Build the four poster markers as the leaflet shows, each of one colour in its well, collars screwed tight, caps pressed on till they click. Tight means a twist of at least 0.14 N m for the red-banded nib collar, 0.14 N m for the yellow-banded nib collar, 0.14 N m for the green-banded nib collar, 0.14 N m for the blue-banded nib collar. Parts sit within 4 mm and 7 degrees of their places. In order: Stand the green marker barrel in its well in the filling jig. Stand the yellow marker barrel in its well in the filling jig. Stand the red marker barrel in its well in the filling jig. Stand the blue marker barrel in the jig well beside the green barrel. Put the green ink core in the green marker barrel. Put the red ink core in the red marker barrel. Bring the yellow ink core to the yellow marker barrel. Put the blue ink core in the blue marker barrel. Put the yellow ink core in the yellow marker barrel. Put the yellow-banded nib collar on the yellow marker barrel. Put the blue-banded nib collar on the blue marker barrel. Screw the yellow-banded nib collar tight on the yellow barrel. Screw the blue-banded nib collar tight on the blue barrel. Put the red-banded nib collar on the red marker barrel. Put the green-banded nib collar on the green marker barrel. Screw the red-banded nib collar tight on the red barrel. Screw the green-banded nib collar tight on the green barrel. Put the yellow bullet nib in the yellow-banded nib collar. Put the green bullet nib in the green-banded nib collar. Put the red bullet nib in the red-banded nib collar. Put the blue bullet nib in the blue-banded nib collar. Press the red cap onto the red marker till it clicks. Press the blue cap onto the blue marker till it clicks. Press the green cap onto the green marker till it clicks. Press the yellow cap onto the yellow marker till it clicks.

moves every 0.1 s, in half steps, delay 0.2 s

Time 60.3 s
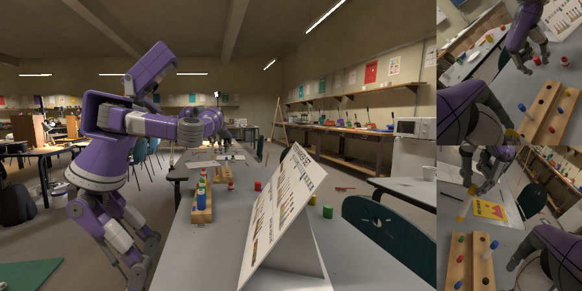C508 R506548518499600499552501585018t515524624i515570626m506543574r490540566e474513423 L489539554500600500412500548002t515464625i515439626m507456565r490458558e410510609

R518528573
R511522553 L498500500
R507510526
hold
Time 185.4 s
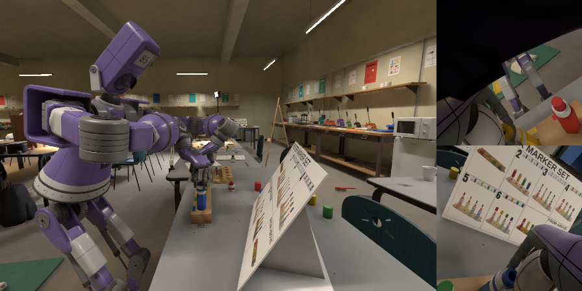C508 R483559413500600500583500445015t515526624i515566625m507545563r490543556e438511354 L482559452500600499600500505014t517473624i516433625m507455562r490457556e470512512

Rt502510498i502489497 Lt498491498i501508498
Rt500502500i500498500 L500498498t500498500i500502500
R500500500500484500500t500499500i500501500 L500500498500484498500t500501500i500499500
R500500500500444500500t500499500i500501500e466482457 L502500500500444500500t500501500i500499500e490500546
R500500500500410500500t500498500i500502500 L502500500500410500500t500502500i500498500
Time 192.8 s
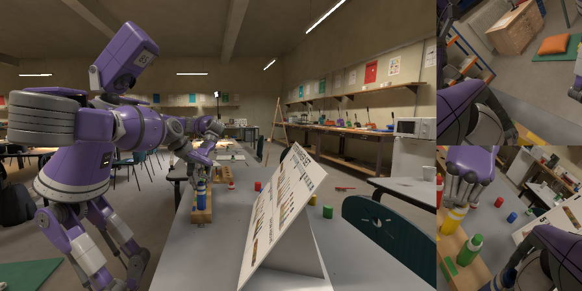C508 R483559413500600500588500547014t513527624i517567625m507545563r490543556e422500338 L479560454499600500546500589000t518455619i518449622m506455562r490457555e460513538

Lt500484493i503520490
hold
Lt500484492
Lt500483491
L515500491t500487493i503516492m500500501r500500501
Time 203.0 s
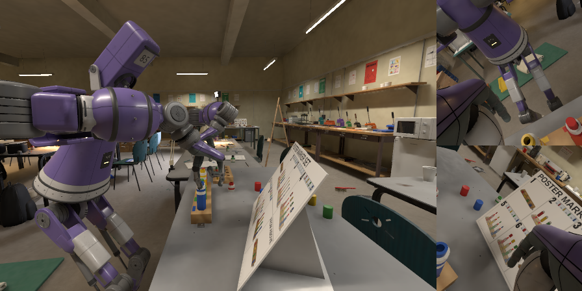C508 R493549388500600500594500535030t515516624i515578626m506544574r490540566e411496332 L482544452500600500599500512030t514484624i515422626m507456574r490460566e471502512

R502500502 B509505532
L502502502 B513506545
B516508556
B517509564
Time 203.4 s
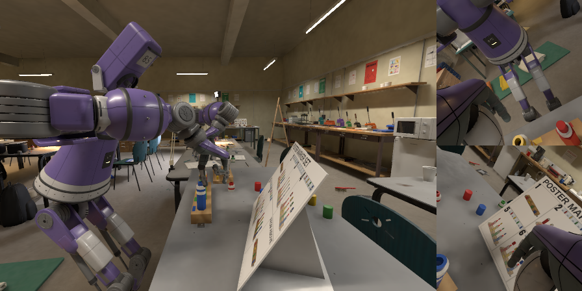C508 R498549395500600500592499540030t515516624i515578626m506544574r490540566e419496335 L484544458500600500599500517030t514484624i515422626m507456574r490460566e470502518

B519511570
B520511573
B521512576
B520511575
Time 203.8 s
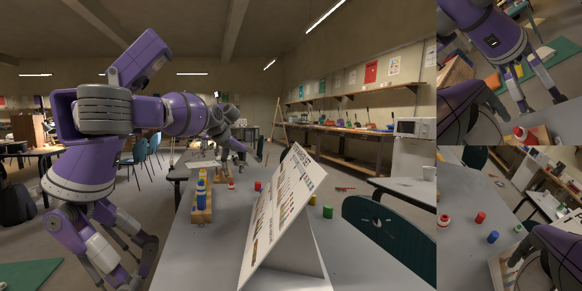C508 R515549422500600500583500556030t515516624i515578626m506544574r490540566e448496349 L489544482500600500594500535030t514484624i515422626m507456574r490460566e464502539

B519510570
B517510563
B514508554
B511506542
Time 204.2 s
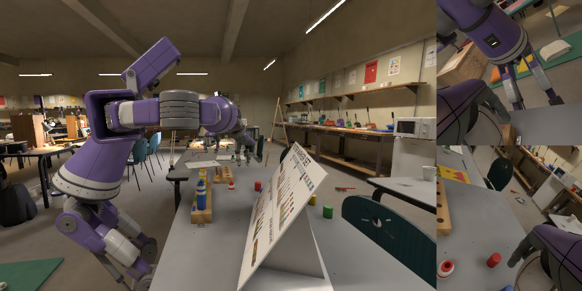C508 R527549459500600500568500573030t515516624i515578626m506544574r490540566e479496373 L489544512500600500584500555030t514484624i515422626m507456574r490460566e452502561

B509504532
B505502518
hold
hold
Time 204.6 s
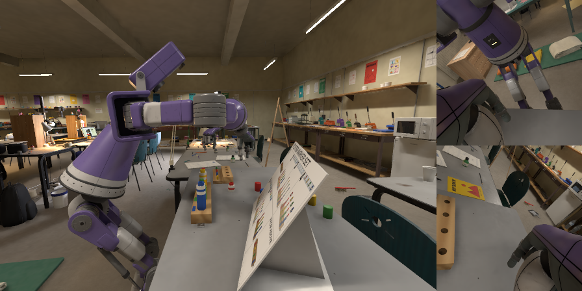C508 R530549483500600500558500582030t515516624i515578626m506544574r490540566e494496391 L485544530500600500576500566030t514484624i515422626m507456574r490460566e442502573

hold
hold
hold
hold
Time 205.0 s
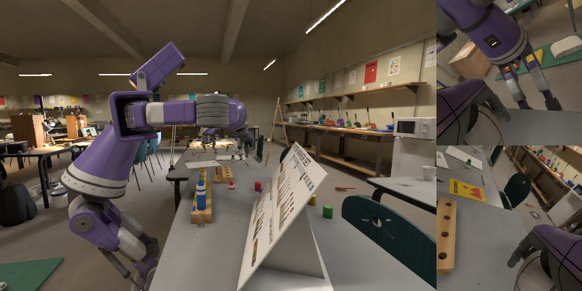C508 R530549484500600500557500582030t515516624i515578626m506544574r490540566e495496392 L485544531500600500575500566030t514484624i515422626m507456574r490460566e441502574

hold
R525508485500508500500 L511508477500486500500
R554514470500518500500 L524516454500470500500
R581518455500532500500 L532520438500452500500
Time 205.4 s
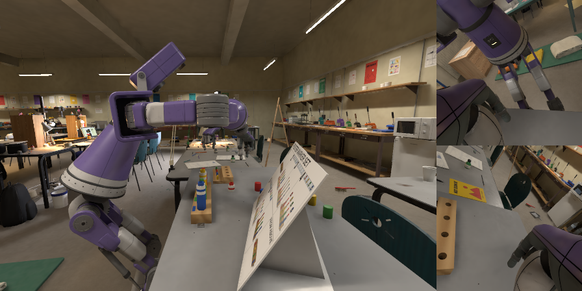C508 R530549485500600500557500582030t515516624i515578626m506544574r490540566e495496392 L485544531500600500575500566030t514484624i515422626m507456574r490460566e441502574

R597520444500544500500 L535518430500440500500e505510494
R602528440500550500500 L536518429500434500500e502508496
R603534442500548500500 L535520430499434497500e500508500
R603542442498548499500 L535526430499432497500e500508500
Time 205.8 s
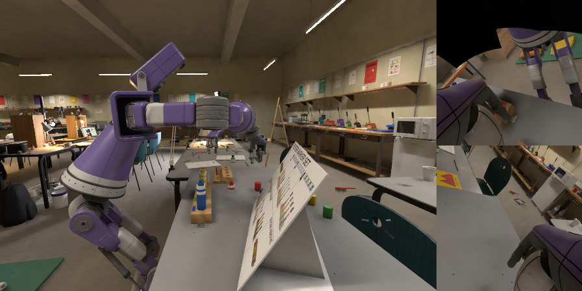C508 R547552475500600500574500567030t515516624i515578626m506544574r490540566e495498392 L491548518499600500549500587030t514484624i515422626m507456574r490460566e443504572

R597550444499548497500 L535528430498432499500e502508496
R594556447499546497500 L536532429498432499500e507504490
R586560450499540497500 L536536429499432497500e514498485
R567554461499528497500 L536542429499432497500e520492476
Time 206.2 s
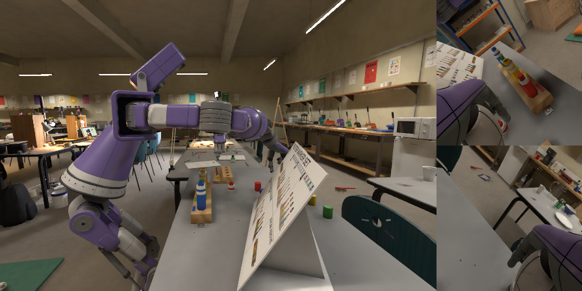C508 R568561463499600500593501537030t515516624i515578626m506544574r490540566e498501397 L499553503499600501501499600030t514484624i515422626m507456574r490460566e444506570

R545540475499516497500 L535544430499432497500
R523520489 L533548430499434497500
L533554431499440497500
L527548442499456497500
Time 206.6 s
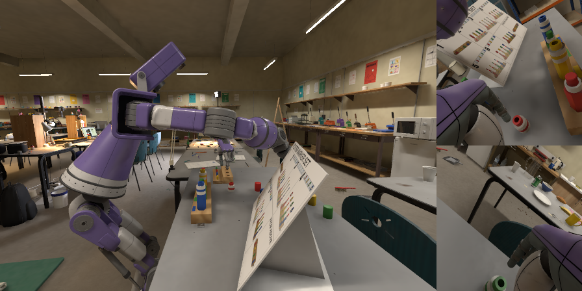C508 R583572454500600500599500516030t515516624i515578626m506544574r490540566e501506405 L507562488499600501452499588030t514484624i515422626m507456574r490460566e449504565

R500500500500500500500 L521538457499474497500
L510520478499488497500
hold
hold
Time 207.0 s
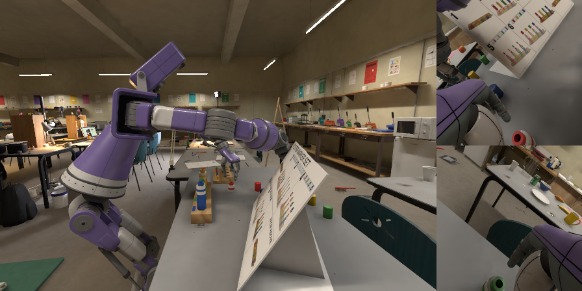C508 R584573454500600500599500515030t515516624i515578626m506544574r490540566e501507406 L513572476499600500426499567030t514484624i515422626m507456574r490460566e455508553

hold
R502510501 L502512501
R502522501 L502524501
R500532500 L502532501
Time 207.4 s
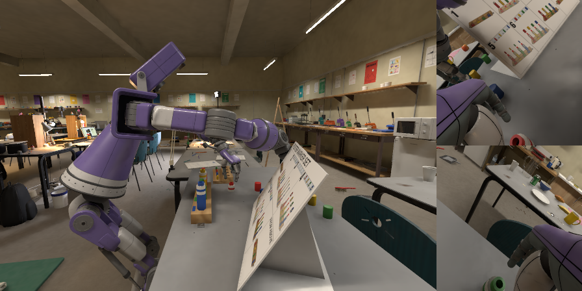C508 R584573454500600500599500515030t515516624i515578626m506544574r490540566e501507406 L513573475500600500425500566030t514484624i515422626m507456574r490460566e456508553

R500536500t500503500i500496500 L500534500t500497501i500504500
R500532500t500505500i500494500 L500534500t500495501i500506500
R500524500i500494500 L500526500i500506500
R500512500t500504500i500494500 L498514499t500495500i500506500
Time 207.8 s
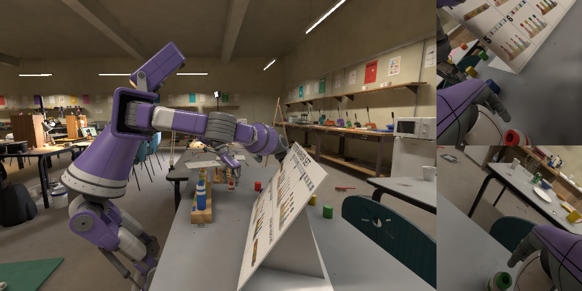C508 R584579454500600500599500515029t515517624i515577626m506544574r490540566e501510408 L513579475500600500425500566029t514484624i515423626m507456574r490460566e455512552

R500506500t500504500i500494500 Lt500494500i500506500e503496499
Rt500504500i500493500 Lt500494500i500506500
Rt500504500i500493500 Lt500494500i500506500
Rt499500500i500498499 Lt500498499i500502499
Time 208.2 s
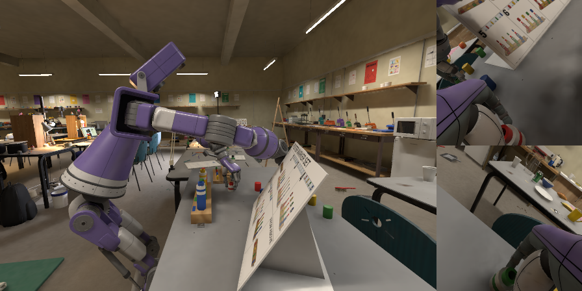C508 R584583454500600500599500515020t515522624i515569626m506544574r490540566e501512409 L513583475500600500425500566019t515477625i515431626m507456574r490460566e455514551

Rt500507499i501492498m500500499r500500499 Lt501493498i501507498r500500499
Rt501514497i502487496m500500497r500500497 Lt501487496i502512496m500500497r500500497
Rt502519495i502483495 Lt502483495i503516495
R500496500m500500497r500500497 L499496502i502516495m500500497r500500497
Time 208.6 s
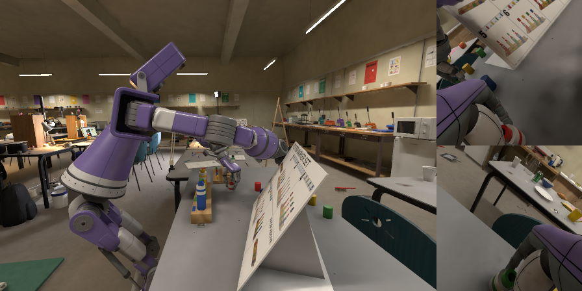C508 R584583454500600500599500515017t515523625i515566626m506544574r490540566e501512409 L513583475500600500425500566015t515475625i515434625m507456574r490460566e456514551

R495474502500496500500t501518495i502482494m500500497r500500497e499480488 L498474508t501484496i502516495m500500497r500500497
R483446507500488500500m500500497e497466474 L496448518500502500500t501484496i502517495m500500497
R458426518500478500500m500500497r500500497 L487426541500504500500t501483496m500500497r500500497
R432424527500470500500 L479420563499506502500i503517495m500500497
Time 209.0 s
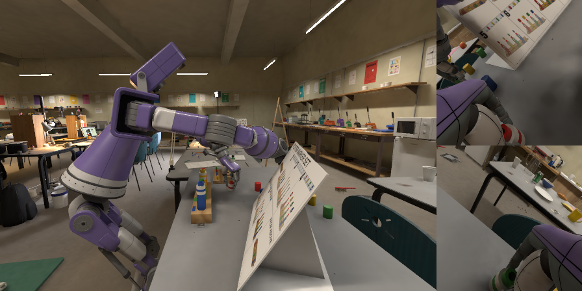C508 R584581454500600500599500517015t515525624i515565625m506544570r490540562e501510408 L513581475500600500425500566013t515473624i515434625m507456570r490459562e455513552

R417426534500464500500m500500497r500501497 L474420578499506502500m500500497r500499497
R409432539501460503500 L471422584500506500500m500500497e449448571
R401438541501458503500m500500497 L471426588500506500500
R401444541499458502500r500501499 L471436584499508502500t502483495m500499498r500499498
